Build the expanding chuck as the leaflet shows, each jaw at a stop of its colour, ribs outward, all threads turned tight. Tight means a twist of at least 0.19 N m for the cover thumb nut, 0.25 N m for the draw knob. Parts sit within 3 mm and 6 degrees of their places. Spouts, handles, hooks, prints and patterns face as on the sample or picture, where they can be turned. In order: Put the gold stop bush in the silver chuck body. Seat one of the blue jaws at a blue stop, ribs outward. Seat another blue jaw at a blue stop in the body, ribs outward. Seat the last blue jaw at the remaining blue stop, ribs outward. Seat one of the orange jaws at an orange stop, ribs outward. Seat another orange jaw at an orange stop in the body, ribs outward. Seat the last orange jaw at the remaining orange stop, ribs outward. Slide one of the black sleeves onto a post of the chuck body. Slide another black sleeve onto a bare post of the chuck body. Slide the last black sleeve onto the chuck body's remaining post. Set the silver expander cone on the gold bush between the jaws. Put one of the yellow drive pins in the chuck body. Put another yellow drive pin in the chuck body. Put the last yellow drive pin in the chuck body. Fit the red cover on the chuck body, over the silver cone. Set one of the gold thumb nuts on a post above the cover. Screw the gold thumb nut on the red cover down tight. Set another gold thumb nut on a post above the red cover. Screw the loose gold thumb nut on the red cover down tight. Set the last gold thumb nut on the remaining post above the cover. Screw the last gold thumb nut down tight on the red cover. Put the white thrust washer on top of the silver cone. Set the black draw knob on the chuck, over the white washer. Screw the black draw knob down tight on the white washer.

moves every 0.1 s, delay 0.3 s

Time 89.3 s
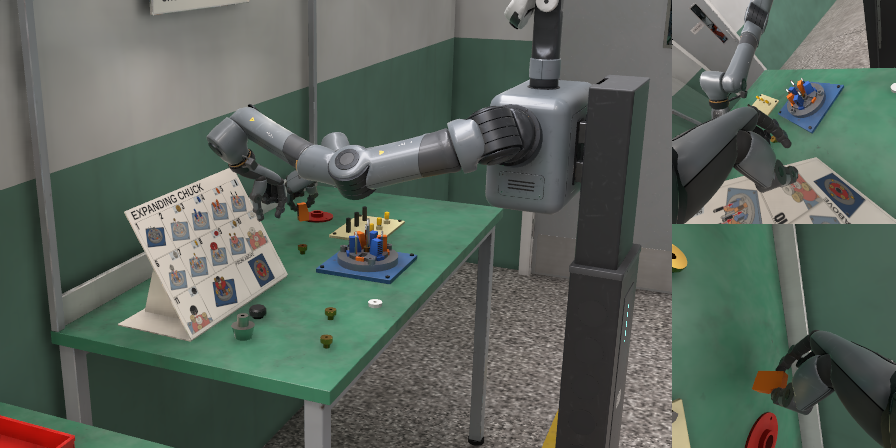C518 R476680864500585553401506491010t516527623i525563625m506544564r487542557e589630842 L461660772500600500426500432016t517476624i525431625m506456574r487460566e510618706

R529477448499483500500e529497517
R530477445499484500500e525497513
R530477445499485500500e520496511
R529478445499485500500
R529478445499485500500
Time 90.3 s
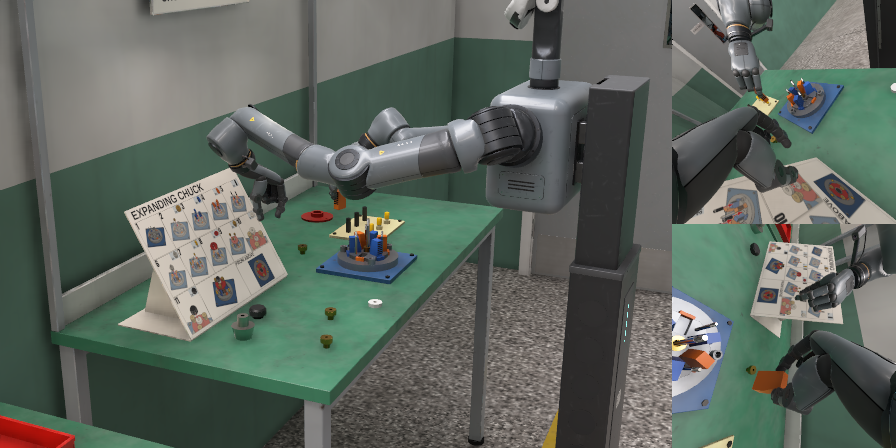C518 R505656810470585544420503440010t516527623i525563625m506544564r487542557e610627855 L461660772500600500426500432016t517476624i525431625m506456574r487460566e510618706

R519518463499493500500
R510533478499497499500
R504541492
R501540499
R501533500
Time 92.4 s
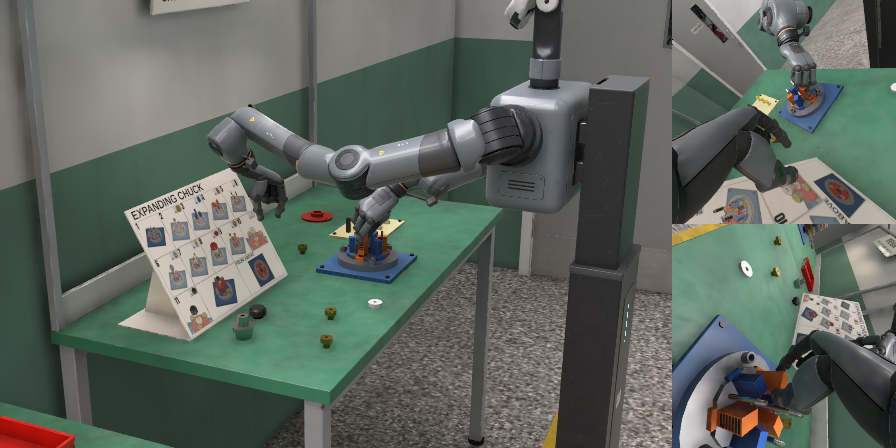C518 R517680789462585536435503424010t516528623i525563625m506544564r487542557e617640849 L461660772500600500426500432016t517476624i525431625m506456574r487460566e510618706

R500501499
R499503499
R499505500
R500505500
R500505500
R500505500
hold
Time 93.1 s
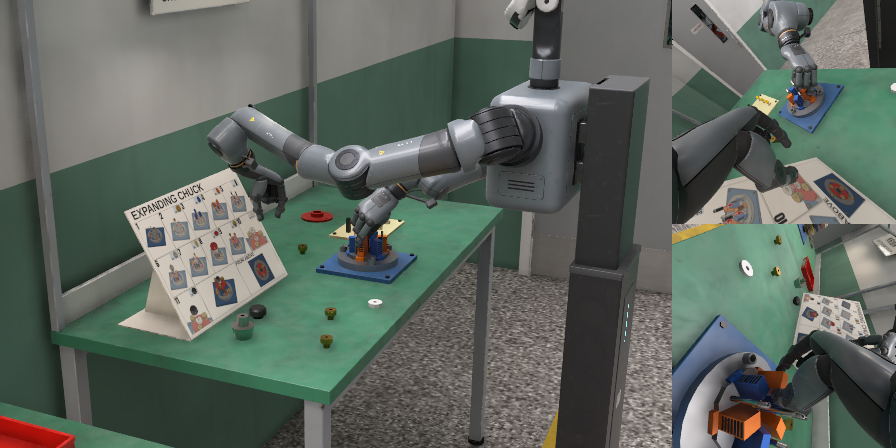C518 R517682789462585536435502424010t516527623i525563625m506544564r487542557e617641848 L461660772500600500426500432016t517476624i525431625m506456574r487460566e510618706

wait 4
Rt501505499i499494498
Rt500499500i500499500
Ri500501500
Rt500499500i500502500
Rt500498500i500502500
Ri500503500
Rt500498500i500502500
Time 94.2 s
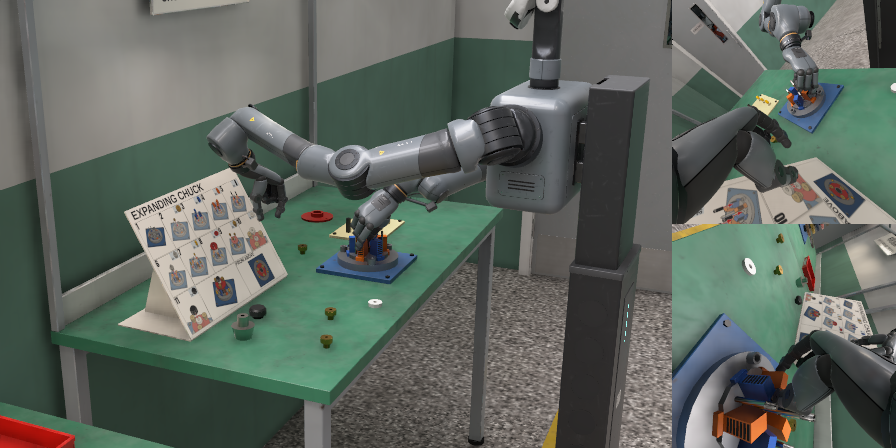C518 R517683789462585536435502424013t516526623i525565625m506544564r487542557e617641848 L461660772500600500426500432016t517476624i525431625m506456574r487460566e510618706

Rt501500500i500502500m500499504r500499503
Rm500500506r500499505
Rm500500506r500498506
Rm500500506r500500506
Rm500500505r500500504
R500494500r500500503
R500484500e496491505
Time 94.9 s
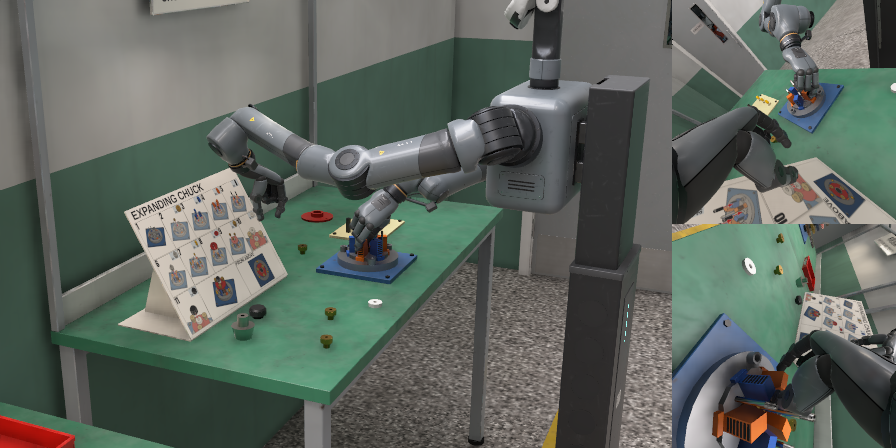C518 R517683789462585536434502424015t517524623i525568625m506544570r487540563e617641848 L461660772500600500426500432016t517476624i525431625m506456574r487460566e510618706

R500472500e494487508
R500462500e492484509
R500462500e491484508
R500470500e493487506
R500482500e495493503
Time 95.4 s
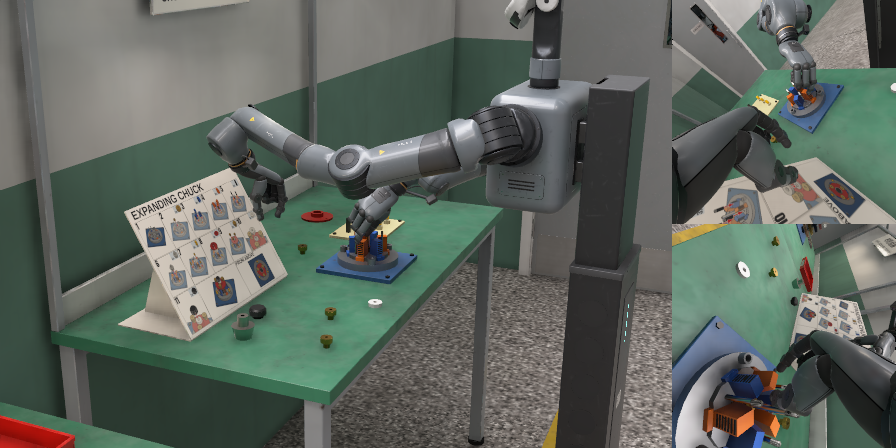C518 R517675789462585536435502424015t517524623i525568625m506544574r487540566e615636851 L461660772500600500426500432016t517476624i525431625m506456574r487460566e510618706

R500492500e498497502
Re500499501
hold
hold
Rt500499500i500502500m500500501
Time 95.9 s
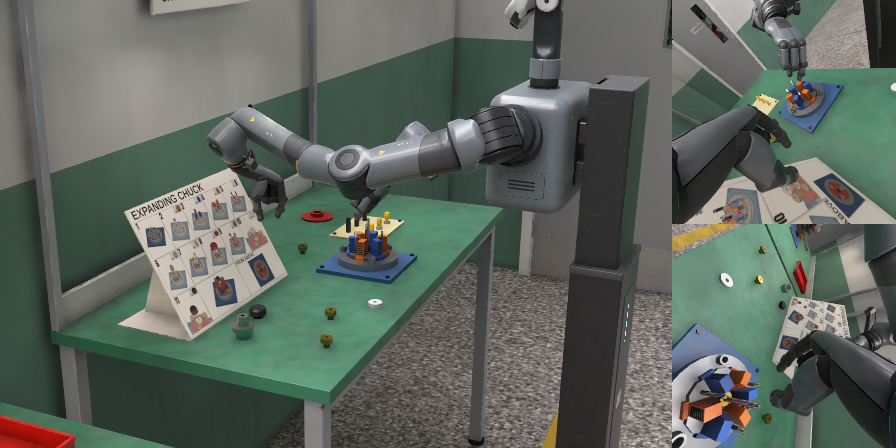C518 R517664789462585536435502424015t517524623i525568625m506544574r487540567e613632853 L461660772500600500426500432016t517476624i525431625m506456574r487460566e510618706

Rt500491502i501511502m500501512
Rt500478502i502523502m500510532
Rt500472500i503532498m500538545
Rt500472497m500560536
Ri502515496m500552516
Rm500526501
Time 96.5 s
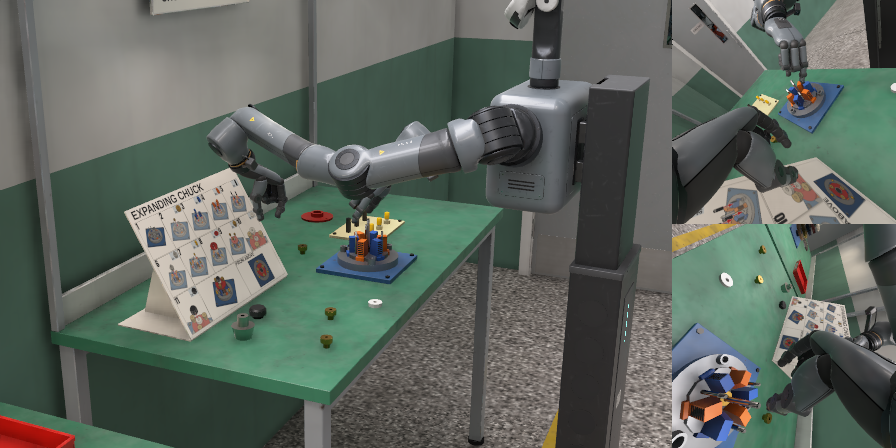C518 R517664789462585536435502424051t517505626i528591627m506554608r487540567e613632853 L461660772500600500426500432016t517476624i525431625m506456574r487460566e510618706

Rm500510499
hold
hold
R499496509
R498494521499500499500t500509502i499492502m500497500
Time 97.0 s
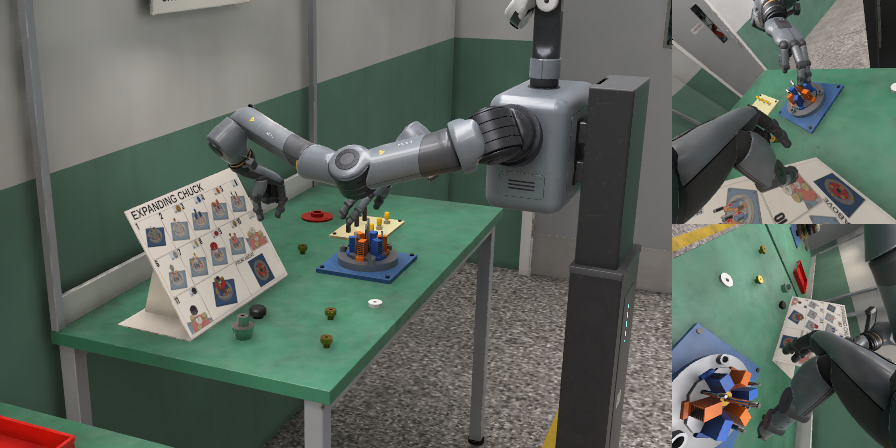C518 R517664789462585536435502424096t517488622i529606623m506607625r487540567e613632853 L461660772500600500426500432016t517476624i525431625m506456574r487460566e510618706

R496498538495497495500t500515502i499487502m500491500
R494504553491495490500t500517501i499485501m500488500
R492507564490494488500t500512500i499489500m500488500
R491509568489494487500t500511500i499490500m500488500
R491510568489494487500t500512500i499489500m500488500
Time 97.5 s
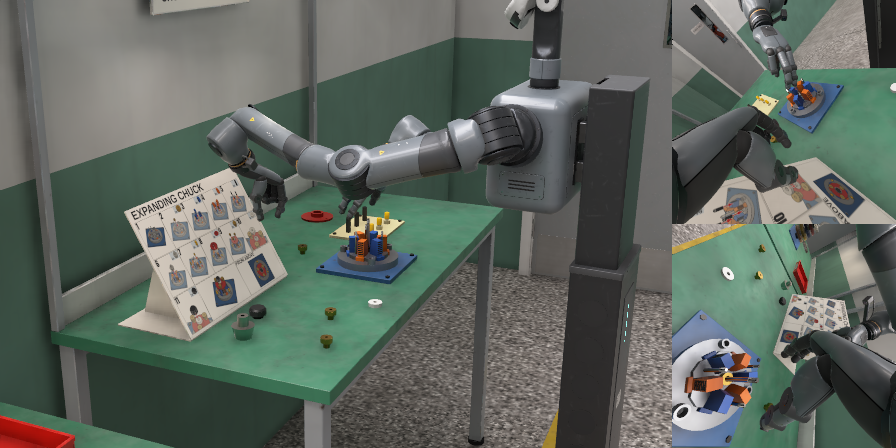C518 R515663804467590529438502422079t517501624i528593625m506599625r487540567e619623858 L461660772500600500426500432016t517476624i525431625m506456574r487460566e510618706

R492511566490494488500t500516500i499489500m500488500
R492511562491493487500i499489500m500488500
R492511558491493486500t500509500i499488500m500488500
R493511553492495489500t500503500i499494500m500488500
R494513549495497493500t500502500i499494500m500495500
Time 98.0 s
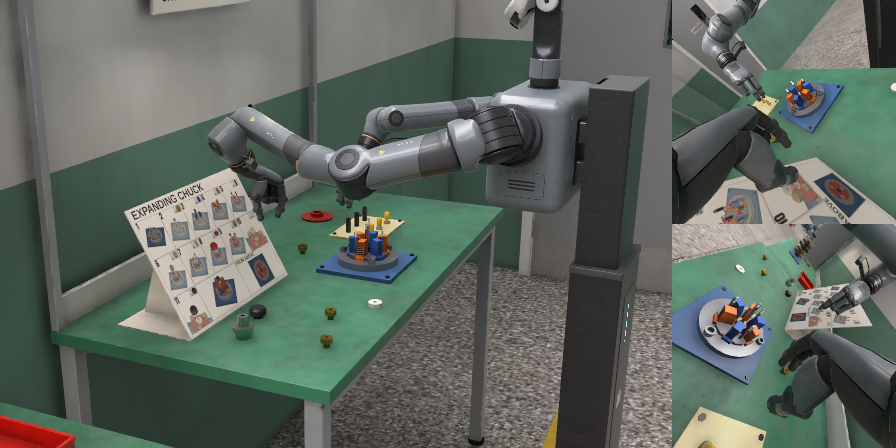C518 R511669839487599509448501415041t517521624i526577625m506580625r487540567e615614861 L461660772500600500426500432016t517476624i525431625m506456574r487460566e510618705

R497516534498498496500t500503500m500495500
R500520514t500501499i500497499m500499499
R501516504t500500499m500499500
R501507501t500501500i500499500m500499500
Rt500505500i500497500m500497500r500500499
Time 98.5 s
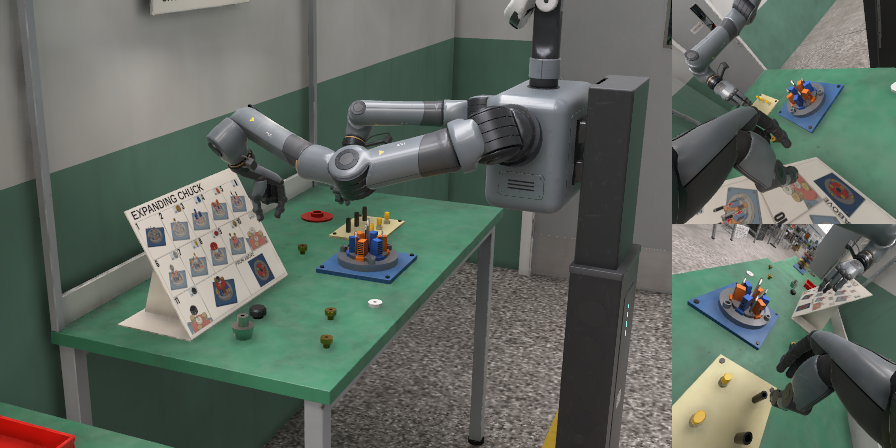C518 R509677859499600499454498411026t517526624i525567625m506569625r487540567e600616855 L461660772500600500426500432016t517476624i525431625m506456574r487460566e510618705

Rt501509499i500495500m500496499r500500497
Rt500499500i500501500m500499500r500500499
R500500500t500497500r500500501
Rr500500502
hold
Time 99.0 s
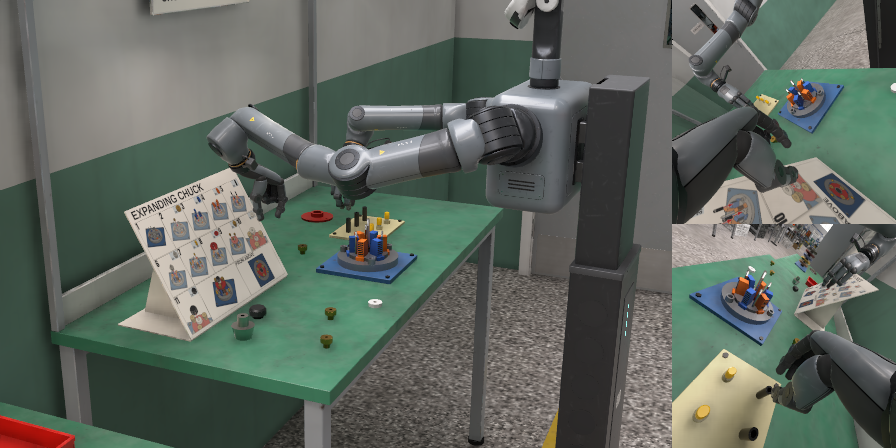C518 R509679859499600500453499412017t517531623i525563624m506566624r487540565e599617854 L461660772500600500426500432016t517476624i525431625m506456574r487460566e510618706

R500500500
R500506500
R500515501
R500520500
R500521500
R500517500
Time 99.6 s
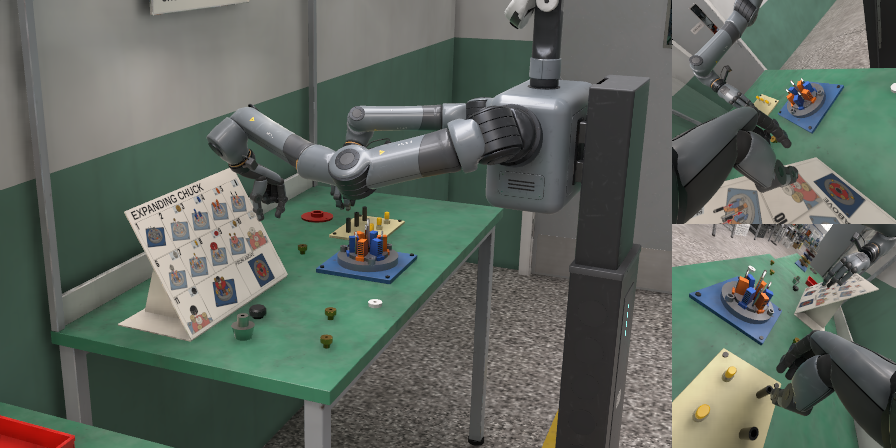C518 R509681860499600500453499412023t517527623i525567625m506567624r487540566e599618853 L461660772500600500426500432016t517476624i525431625m506456574r487460566e510618706

R500512500
R500507500
hold
hold
Ri500499500m500499500
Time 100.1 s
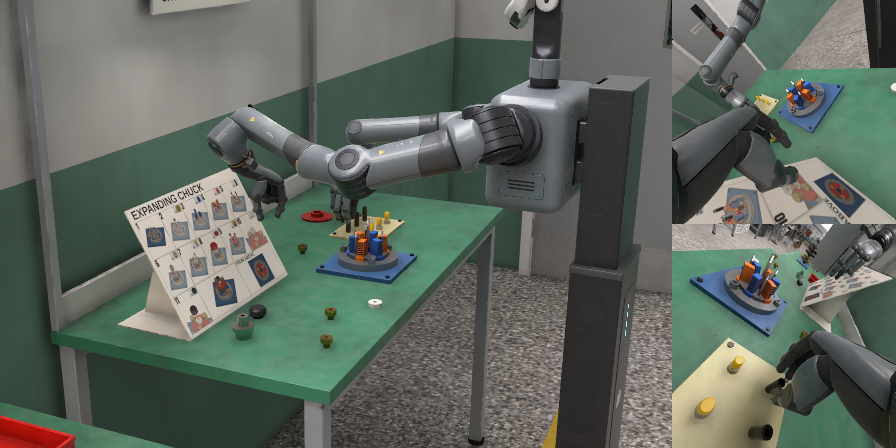C518 R509690860499600500453499412023t517527623i525567625m506567624r487540566e596622851 L461660772500600500426500432016t517476624i525431625m506456574r487460566e510618706

Rt500504500i500495500m500495500
Rt500504501
Ri500495500m500495500
Rt500503500i500495500m500495500
Rt500505500i500495500m500495500
Rt500505500i499495500m500495500
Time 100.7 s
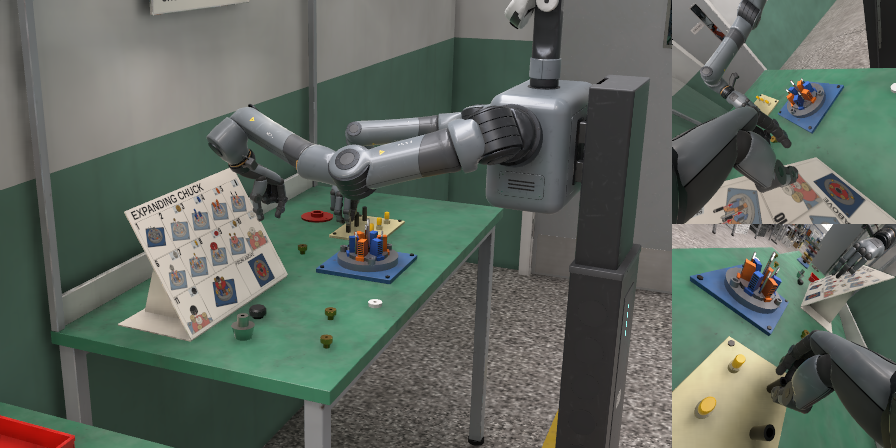C518 R509690860499600500453499412015t517530624i525562625m506562624r487540566e596622851 L461660772500600500426500432016t517476624i525431625m506456574r487460566e510618706

Rt500505500i499494500m500495500
Rt500499500i500499500m500495500
Rt500505498i500498499m500499499
Rt501510497i500497498m500499498r500500498
Rt501512497i500496498m500499498r500500497
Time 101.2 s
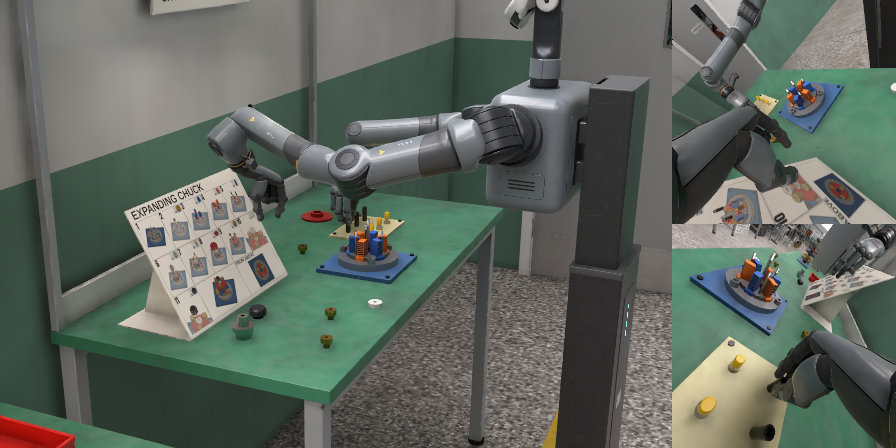C518 R509690860499600500453499412007t517532624i524557626m506555625r487540566e596622851 L461660772500600500426500432016t517476624i525431625m506456574r487460566e510618706

Rt501509498m500497499
R500497500r500500497
R500493500i500495498m500496498r500500497
R500488500
R500484500m500496498r500500497
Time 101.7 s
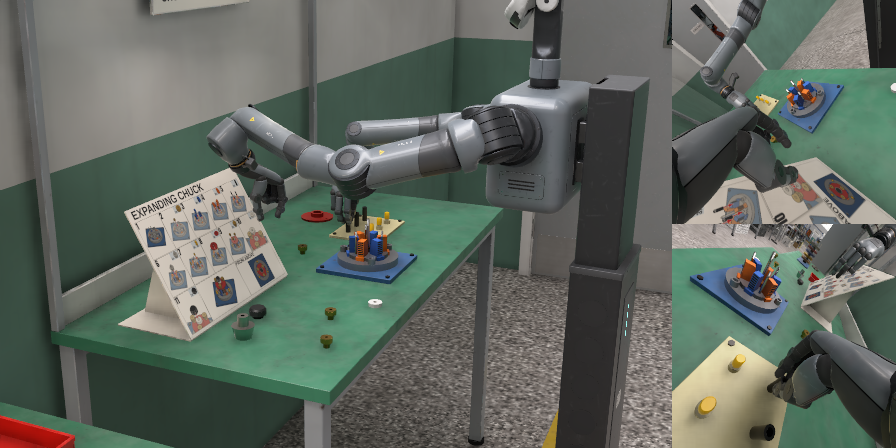C518 R509690860499600500453499412006t517535624i524557625m506556625r487540563e597622851 L461660772500600500426500432016t517476624i525431625m506456574r487460566e510618706

R500483500
R501485500r500501497e504492505
R500491499e501492504
R500496500e500495502
Rt501509497r500501499e499500500
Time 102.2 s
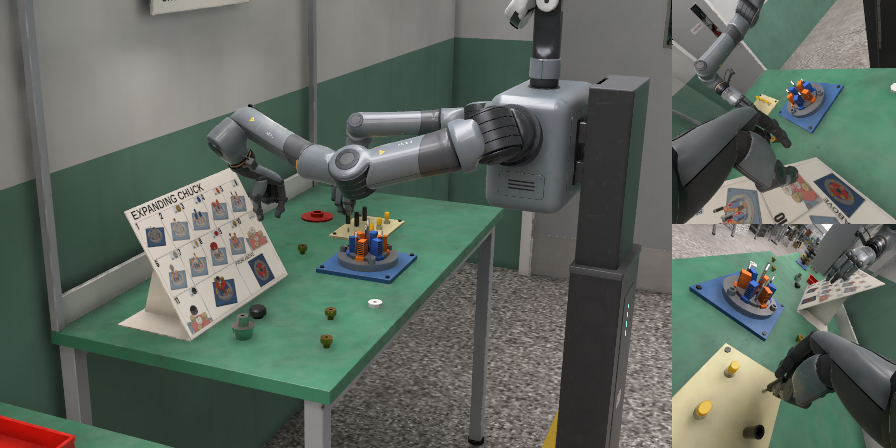C518 R509683860499600500453499412006t517535624i524557624m506556624r487540559e599619853 L461660772500600500426500432016t517476624i525431625m506456574r487460566e510618706

hold
hold
hold
R502493492
R506485482500499500500
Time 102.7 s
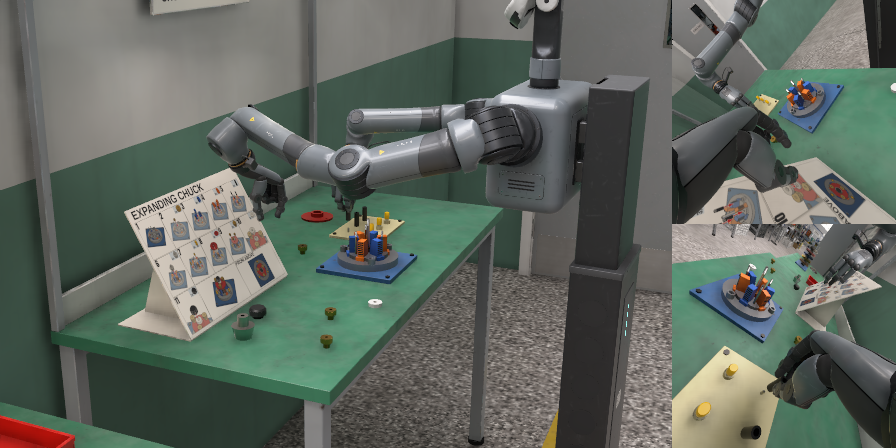C518 R509682860499600500453499412005t517535623i524557624m506556624r487542557e599618854 L461660772500600500426500432016t517476624i525431625m506456574r487460566e510618706

R511481467500492500500
R515480453500485500500
R518480443500481501500i500494499m500496498r500501499
R520480438499480501500t502510497m500495498
R520480437499480500500e504494503
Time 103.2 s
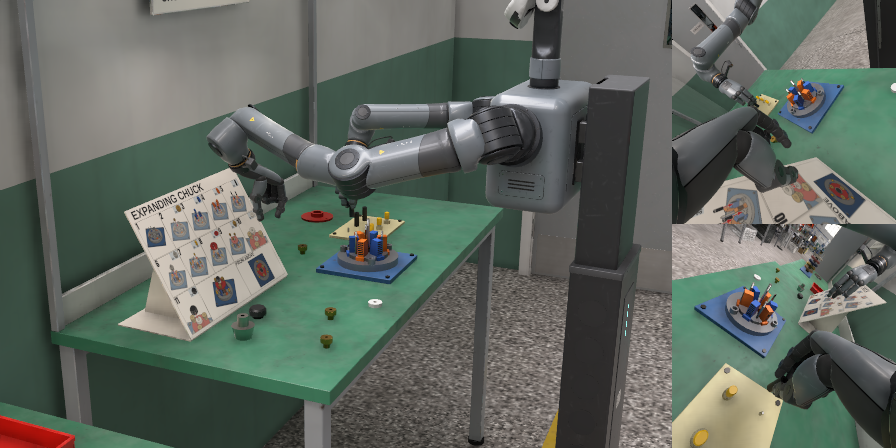C518 R513674846499600500463500407005t517535623i524557624m506556624r487542557e605616857 L461660772500600500426500432016t517476624i525431625m506456574r487460566e510618706

R520481437499480500500
R520482437499478500500
R519483438499478500500
R517487445499483500500
R514494455499490500500
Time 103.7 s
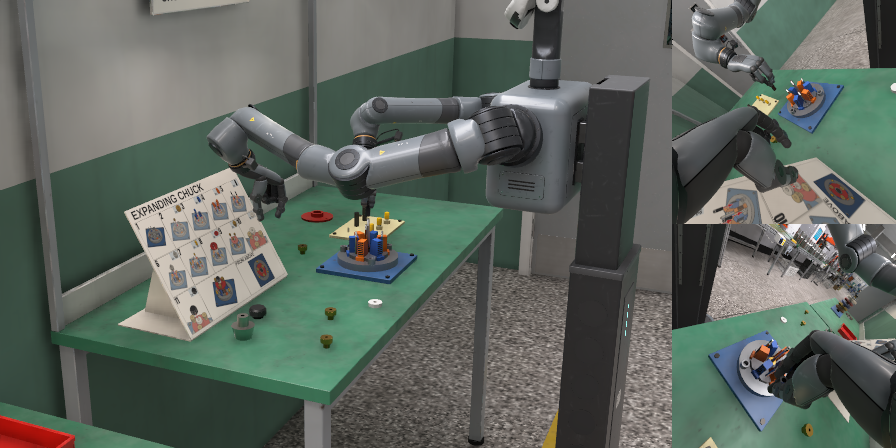C518 R524664813497600499501499400005t517535623i524557625m506556624r486543556e606615858 L461660772500600500426500432016t517476624i525431625m506456574r487460566e510618706

R509505474499495500500
R503514492
R500512500
hold
hold
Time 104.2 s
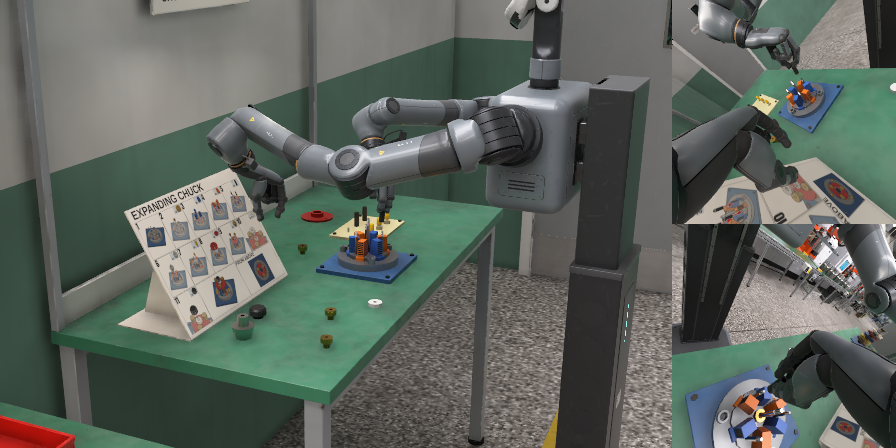C518 R530664793497600498519499402005t517535623i524557625m506556624r486543556e602617856 L461660772500600500426500432016t517476624i525431625m506456574r487460566e510618706

hold
hold
hold
R499502501498500497500
R499505501497500494500
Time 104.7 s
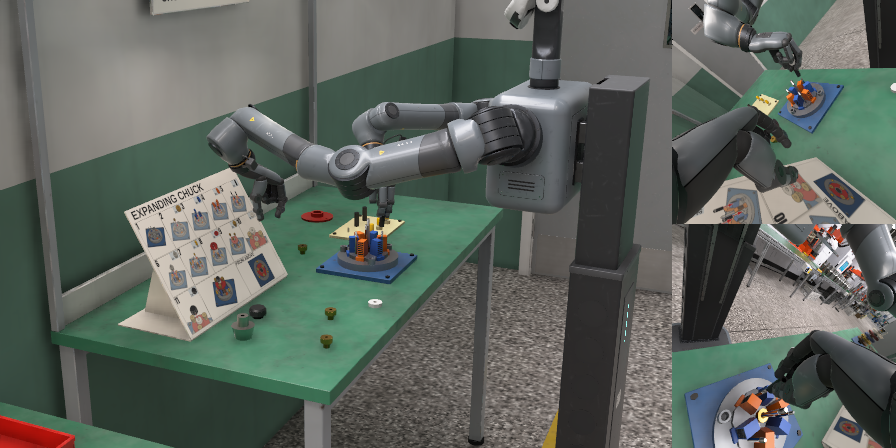C518 R530665793497600498519498402005t517535623i524557625m506556624r486543556e602618855 L461660772500600500426500432016t517476624i525431625m506456574r487460566e510618706

R499506500498500495500
R500506499499500498500t501510497i499493497e498500499
R500506500e499499500
R500506501
R500510500
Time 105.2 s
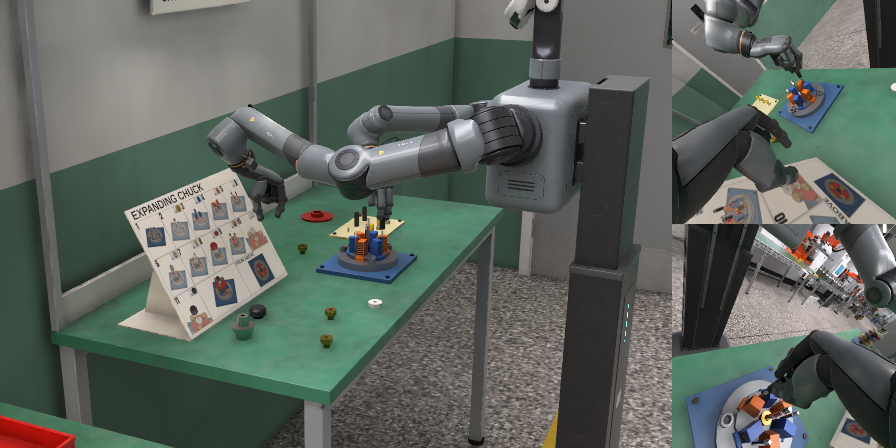C518 R529667793504600494518494402005t517535623i524557625m506556624r486543556e600619854 L461660772500600500426500432016t517476624i525431625m506456574r487460566e510618706

R500514500
R500518500
R500518499
R501515499
R501510500
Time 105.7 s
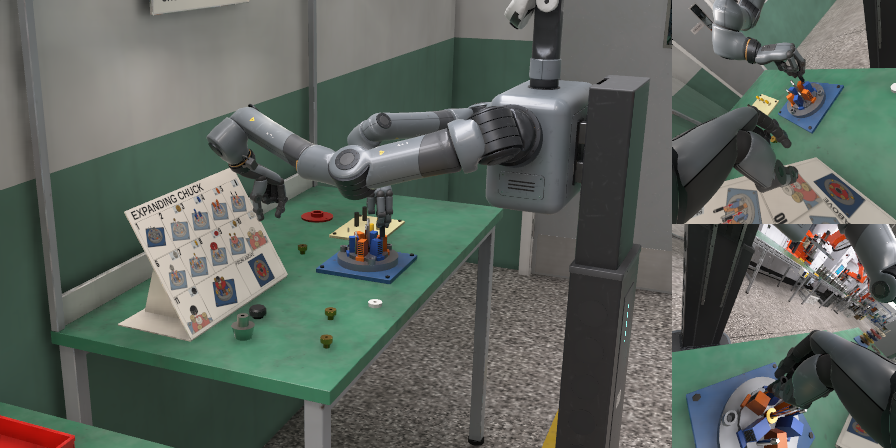C518 R529674794504600494518494402005t517535623i524557625m506556624r486543556e600621853 L461660772500600500426500432016t517476624i525431625m506456574r487460566e510618706

hold
R500501500
hold
hold
Rt500505499i500497499m500498499
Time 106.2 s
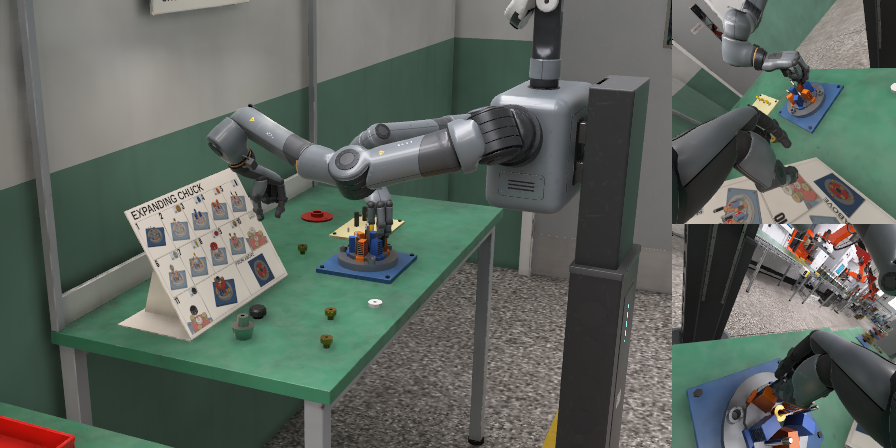C518 R529678794504600494518494402005t517535623i524557625m506556624r486543556e601623853 L461660772500600500426500432016t517476624i525431625m506456574r487460566e510618706

Rt500501500i500499500m500499500
Rt500499500i500501500m500501500
Rt500499500i500502500m500502500
Rt500498500i500502500m500503500
Rt500498500i500503500m500503500
Rt500497500i500503500m500503500
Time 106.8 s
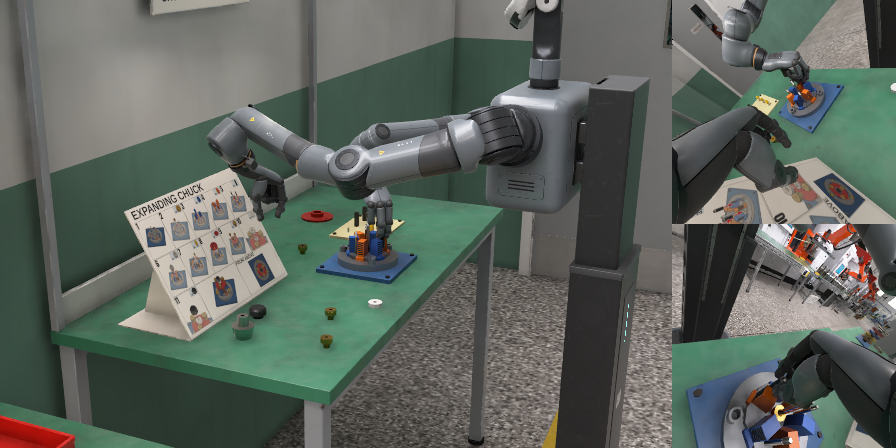C518 R529678794504600494518494402008t517533624i524558625m506557625r486543556e601623853 L461660772500600500426500432016t517476624i525431625m506456574r487460566e510618706

Rt500499500i500504500m500504500r500499504
Rr500497506
Rr500498507
Rr500499506
Rr500500504
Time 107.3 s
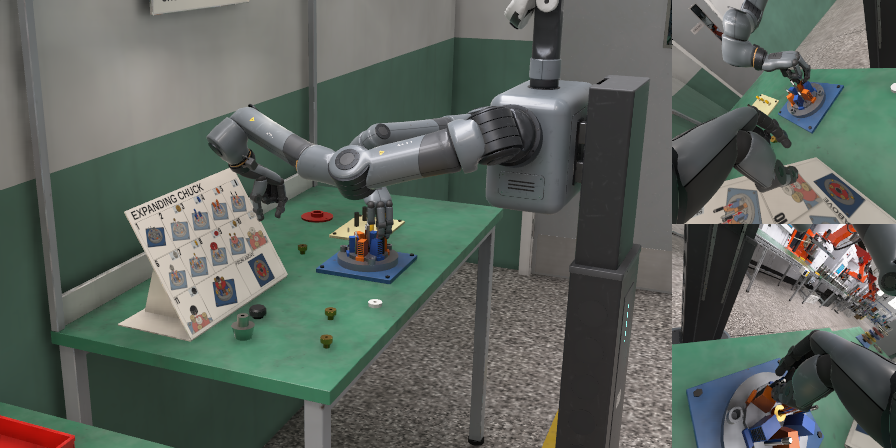C518 R529678794504600494518494402015t517530624i525562625m506562625r487542558e601623853 L461660772500600500426500432016t517476624i525431625m506456574r487460566e510618706

R500493500r500500503
R500483500
R499473507
R497467518
R494471531500507500500t500497500i500503500m500504500
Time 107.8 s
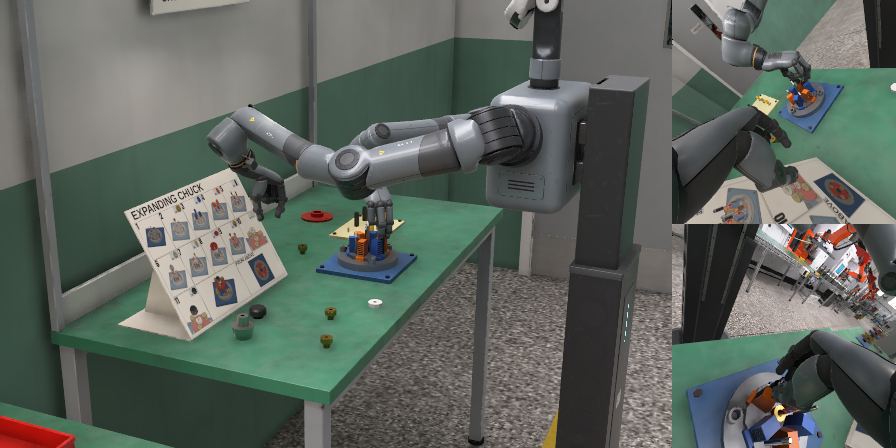C518 R529676794504600494518494402016t517530624i525563625m506563625r487540566e601622853 L461660772500600500426500432016t517476624i525431625m506456574r487460566e510618706

R493485540501519500500e521485513
R492497549501527500500e529487514
R491504557501530501500
R489508563502530501500
R488509565502529500500
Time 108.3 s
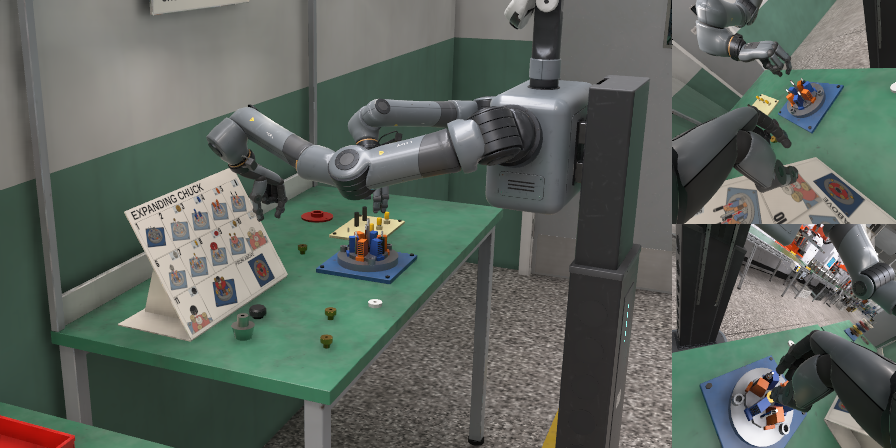C518 R527664808502600495500495400022t517528624i525566625m506566625r487540567e608614859 L461660772500600500426500432016t517476624i525431625m506456574r487460566e510618706

R488510565502529500500
R488510565502529500500
R489510562502529500500e508495502
R490509557503530500500
R491510550502526500500
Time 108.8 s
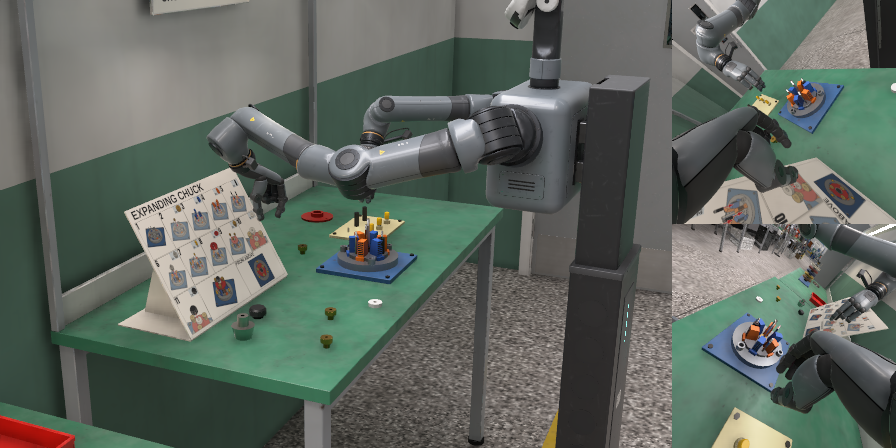C518 R520668843500600497447497415023t517527624i525566625m506567625r487540567e619613861 L461660772500600500426500432016t517476624i525431625m506456574r487460566e510618706

R492511544501518500500
R493514532501509500500
R496518515
R499516503
R500508499
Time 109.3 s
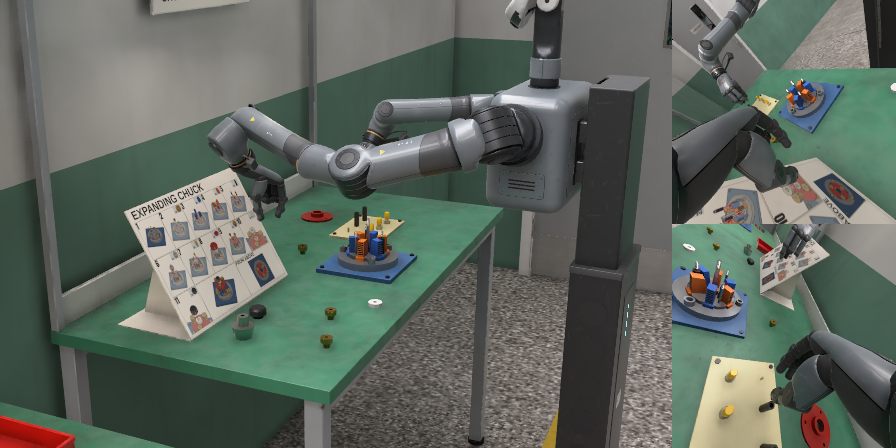C518 R516674871500600499416499446023t517527624i525566625m506567625r487540567e617613861 L461660772500600500426500432016t517476624i525431625m506456574r487460566e510618706

hold
hold
hold
hold
R500509500
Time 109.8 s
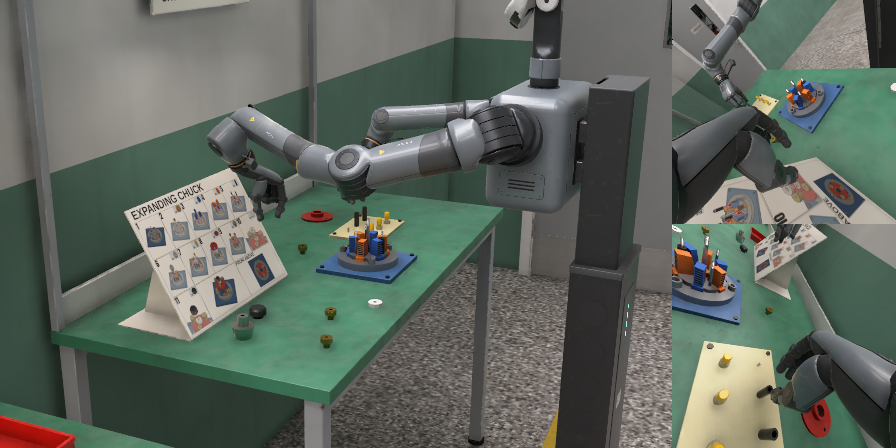C518 R515679873499600499415499447023t517527624i525566625m506567625r487540567e616615860 L461660772500600500426500432016t517476624i525431625m506456574r487460566e510618706

R500517500
R500521500
R500520500
R500516500
R500510500
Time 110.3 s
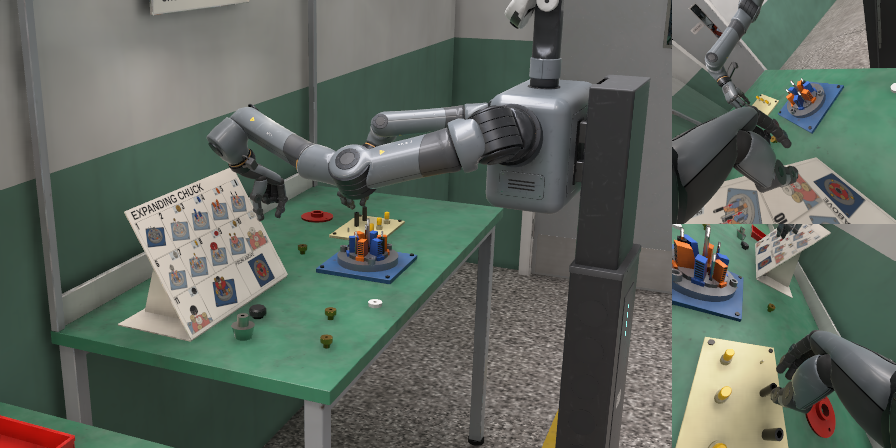C518 R515685873499600499415499447023t517527624i525566625m506567625r487540567e615618859 L461660772500600500426500432016t517476624i525431625m506456574r487460566e510618706

R500505499
hold
hold
Rt500505500i500496500m500497500
Rt500507500i499494500m500495500
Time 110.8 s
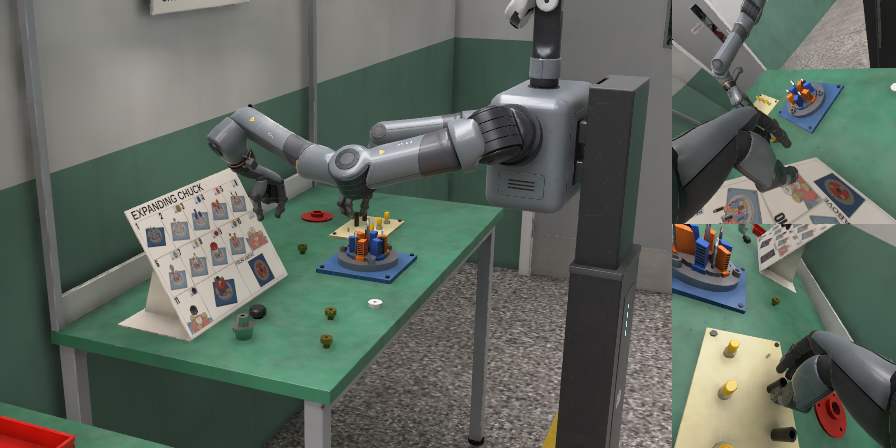C518 R515690873499600499416499446023t517527624i525566625m506567625r487540567e614621858 L461660772500600500426500432016t517476624i525431625m506456574r487460566e510618706

Rt500507500i499494500m500495500
Rt500506500i499493500m500495500
Rt500506500i499493500m500495500
Rt500504500i499493500m500495500
Rt501503499i500496499m500499500
Rt501508498i500496498m500498499r500500499
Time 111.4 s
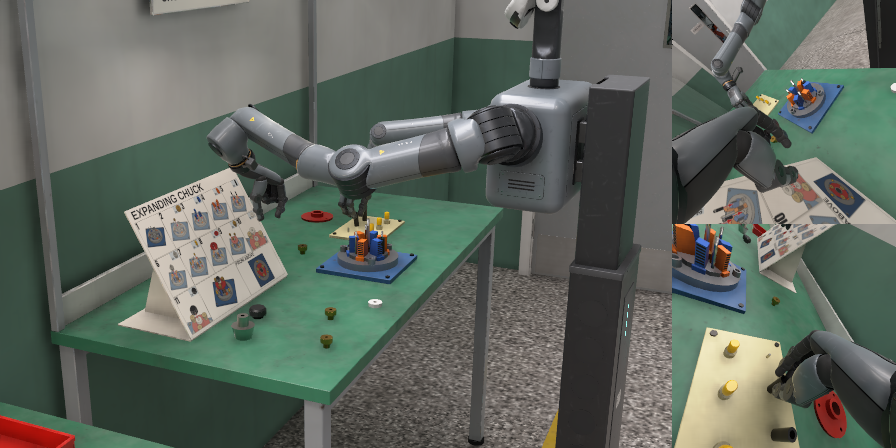C518 R515690873499600500416499447008t516535624i525559625m506561625r487540567e614621858 L461660772500600500426500432016t517476624i525431625m506456574r487460566e510618706

Rt502512496i500495498m500497498r500500497
Rt502514495i499494497m500495497
Ri499493497r500500497
R500496500r500500497
R500492500r500500497
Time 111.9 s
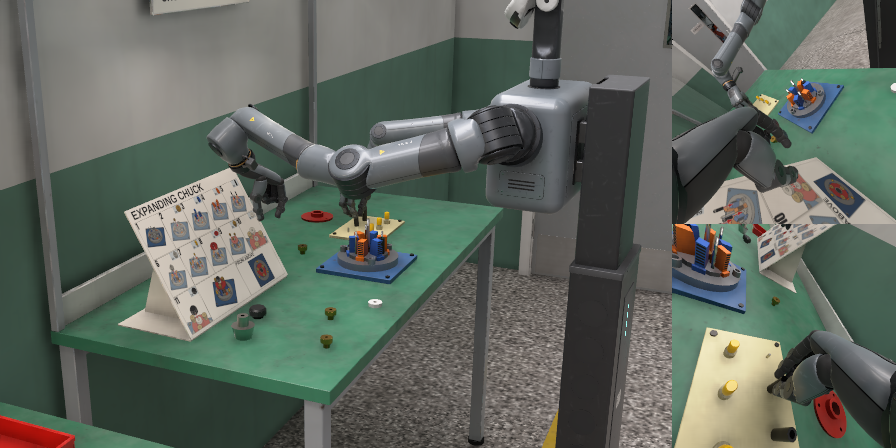C518 R515690873500600500416499447005t516536624i524557626m506559625r487540565e614621858 L461660772500600500426500432016t517476624i525431625m506456574r487460566e510618706

R500487500r500500497e503490504
R500483500e504489504
R500483501r500501497
R501487500
R501492500
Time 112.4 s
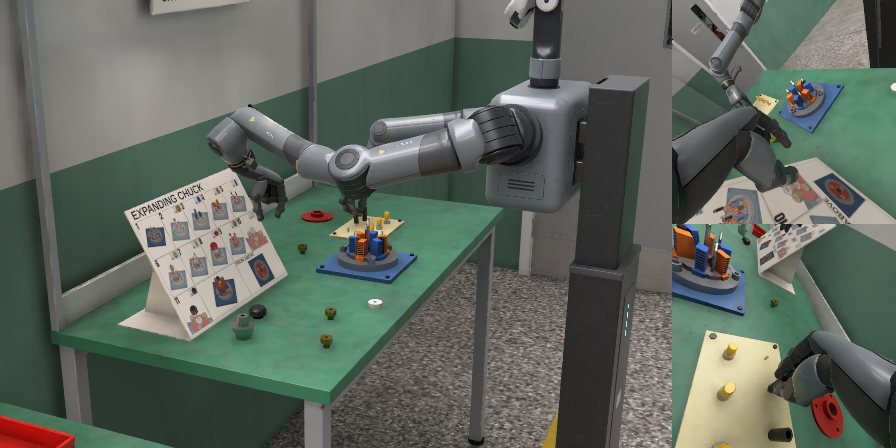C518 R515686873499600500416499446005t517537624i524557625m506559624r487540560e615617860 L461660772500600500426500432016t517476624i525431625m506456574r487460566e510618706

Rr500501498
hold
hold
R500493492
R501485482500501500500
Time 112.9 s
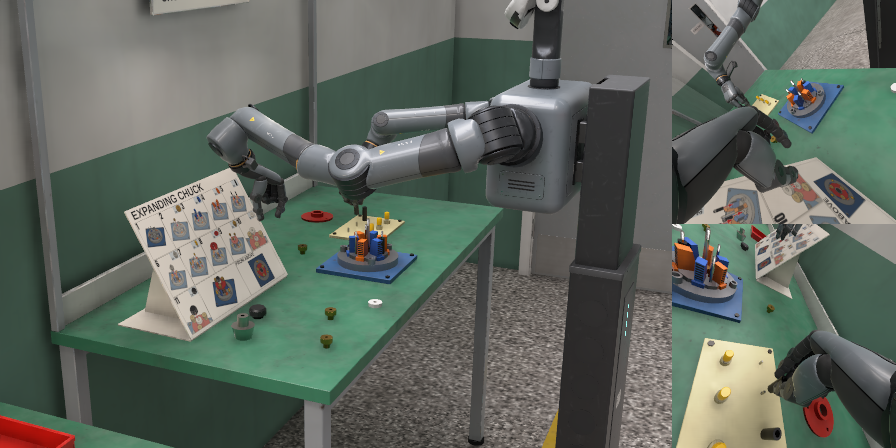C518 R515681873499600500416499447005t517537624i524557625m506559624r487542557e616616860 L461660772500600500426500432016t517476624i525431625m506456574r487460566e510618706

R503481467500504501500
R505481453499507502500
R507480442499508503500
R507480437499508503500
R506481434498508502500
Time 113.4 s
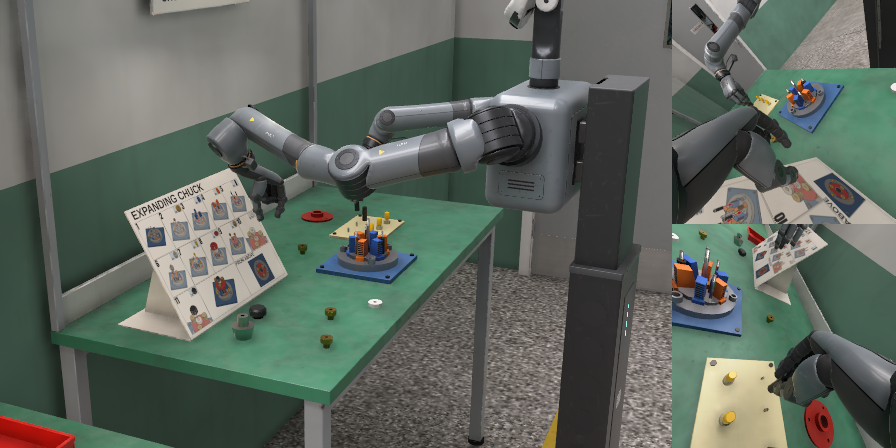C518 R516674860498600499413498451005t517537624i524557625m506559624r486542556e623612862 L461660772500600500426500432016t517476624i525431625m506456574r487460566e510618706

R505482434498509502500
R506483435499509503500
R506484437499509504500
R505488445499507503500
R503494455499505501500
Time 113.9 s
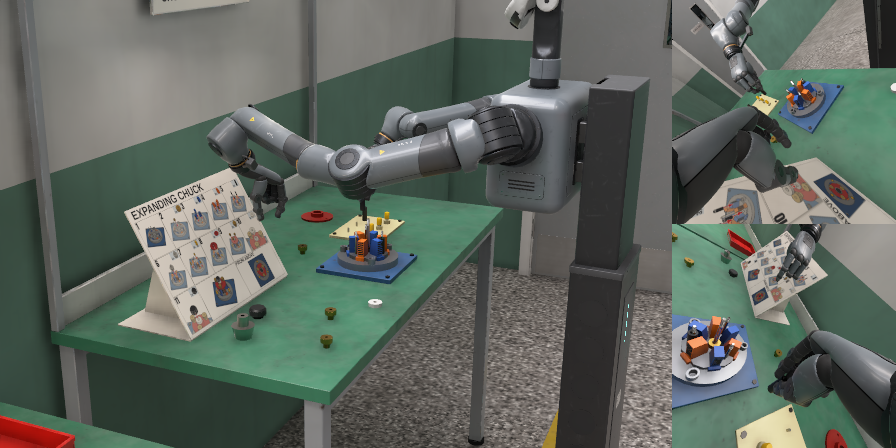C518 R519664825493600499406493466005t517537624i524557625m506559624r486542556e630610863 L461660772500600500426500432016t517476624i525431625m506456574r487460566e510618706

R501505474e491512497
R500514492499500500500
R500511500
R501505501
Rt501511497r500501500
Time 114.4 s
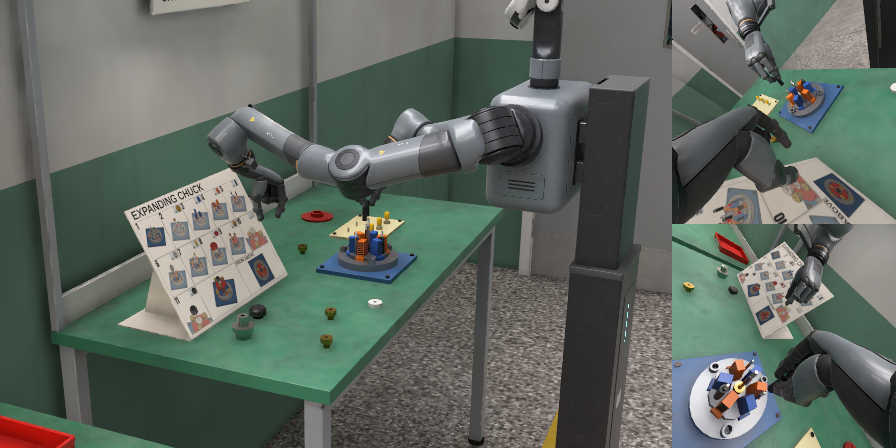C518 R520663806490599498404490473005t517537624i524557625m506559624r486542556e626618861 L461660772500600500426500432016t517476624i525431625m506456574r487460566e510618706

hold
hold
hold
hold
R500503500
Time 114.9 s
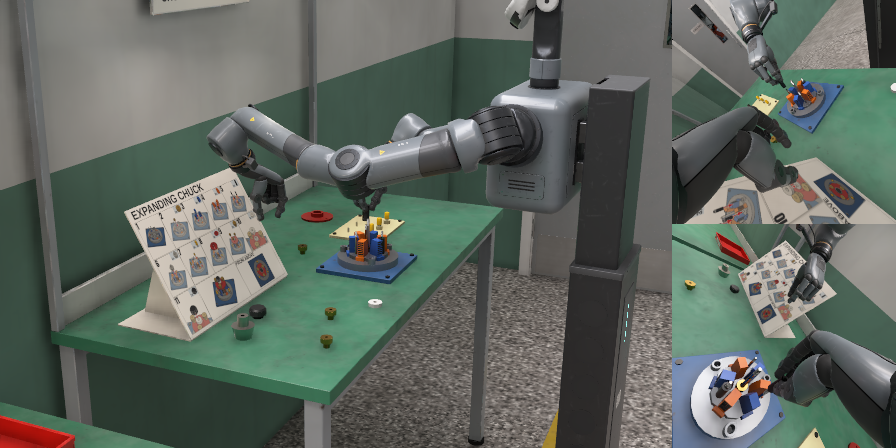C518 R521665806490599498404490473005t516536624i524557625m506559624r486543556e626619861 L461660772500600500426500432016t517476624i525431625m506456574r487460566e510618706

R499507500501500500500
R499509499
R500508500
R500510500
R500513500
R501518500
